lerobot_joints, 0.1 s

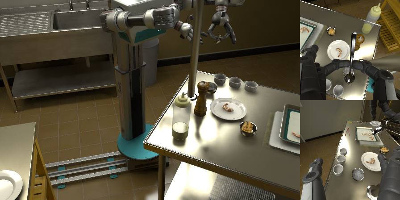R joints 106 -10 -93 125 -148 99 12, 404 165 321, 83 44 -34, 50 -86 11, 126, tips 0 -76 145, 23 99 133, 0 74 147, -23 99 133. L joints 96 46 -75 106 -89 71 -77, 563 104 386, 42 -46 -79, -75 -66 -1, 2, tips 0 13 129, 23 -79 145, 0 -7 130, -23 -82 144. Torso joints 882. Base. Camera 1434 -1106 1058, -62 51 -60, 64 77 0
{"right_j1.pos": 105.6, "right_j2.pos": -9.9, "right_j3.pos": -93.3, "right_j4.pos": 125.0, "right_j5.pos": -147.6, "right_j6.pos": 99.2, "right_j7.pos": 11.5, "right_grip.pos": 100, "right_thumb_x.pos": 0.0, "right_thumb_y.pos": -75.5, "right_thumb_z.pos": 145.0, "right_index_x.pos": 23.0, "right_index_y.pos": 98.6, "right_index_z.pos": 132.7, "right_middle_x.pos": 0.0, "right_middle_y.pos": 73.6, "right_middle_z.pos": 146.7, "right_ring_x.pos": -23.0, "right_ring_y.pos": 98.6, "right_ring_z.pos": 132.7, "left_j1.pos": 96.3, "left_j2.pos": 45.7, "left_j3.pos": -74.8, "left_j4.pos": 106.0, "left_j5.pos": -89.5, "left_j6.pos": 70.5, "left_j7.pos": -76.6, "left_grip.pos": 1, "left_thumb_x.pos": 0.0, "left_thumb_y.pos": 12.7, "left_thumb_z.pos": 128.8, "left_index_x.pos": 23.0, "left_index_y.pos": -78.9, "left_index_z.pos": 144.9, "left_middle_x.pos": 0.0, "left_middle_y.pos": -6.5, "left_middle_z.pos": 130.1, "left_ring_x.pos": -23.0, "left_ring_y.pos": -82.2, "left_ring_z.pos": 143.7, "t1.pos": 882.3, "forward.pos": 0.0, "left.pos": 0.0, "turn_left.pos": 0.0}

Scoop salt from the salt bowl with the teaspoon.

{"right_j1.pos": 105.9, "right_j2.pos": -9.7, "right_j3.pos": -92.7, "right_j4.pos": 124.9, "right_j5.pos": -147.1, "right_j6.pos": 99.1, "right_j7.pos": 11.1, "right_grip.pos": 100, "right_thumb_x.pos": 0.0, "right_thumb_y.pos": -75.3, "right_thumb_z.pos": 145.1, "right_index_x.pos": 23.0, "right_index_y.pos": 102.6, "right_index_z.pos": 128.8, "right_middle_x.pos": 0.0, "right_middle_y.pos": 73.6, "right_middle_z.pos": 146.8, "right_ring_x.pos": -23.0, "right_ring_y.pos": 102.6, "right_ring_z.pos": 128.8, "left_j1.pos": 96.6, "left_j2.pos": 45.6, "left_j3.pos": -74.6, "left_j4.pos": 105.9, "left_j5.pos": -89.2, "left_j6.pos": 70.8, "left_j7.pos": -76.6, "left_grip.pos": 0, "left_thumb_x.pos": 0.0, "left_thumb_y.pos": 9.4, "left_thumb_z.pos": 127.4, "left_index_x.pos": 23.0, "left_index_y.pos": -78.8, "left_index_z.pos": 145.0, "left_middle_x.pos": 0.0, "left_middle_y.pos": 0.2, "left_middle_z.pos": 126.2, "left_ring_x.pos": -23.0, "left_ring_y.pos": -82.6, "left_ring_z.pos": 143.3, "t1.pos": 859.9, "forward.pos": -0.1, "left.pos": -0.1, "turn_left.pos": 0.0}
